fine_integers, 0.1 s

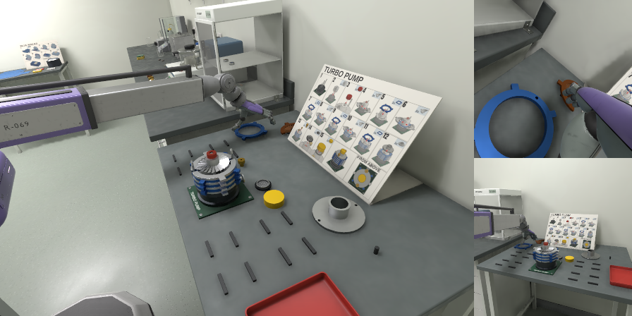R 935 30 43, -4 1 -100, 97 -24 -4, 93, tips 15 -37 105, 21 130 99, 3 126 107, -13 126 104, -32 116 86. Base. Camera 401 -760 516, 41 73 -54, 83 -54 -11
93544,3023,4341,-24447,-19190,413,9310,1514,-3690,10512,2086,12971,9940,338,12573,10688,-1280,12646,10439,-3211,11611,8595,0,0,0

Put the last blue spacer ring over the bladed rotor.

93528,3011,4355,-24451,-19187,415,9310,1478,-3692,10470,2086,12971,10040,438,12873,10588,-1280,12746,10339,-3010,12011,8195,7,-9,-3
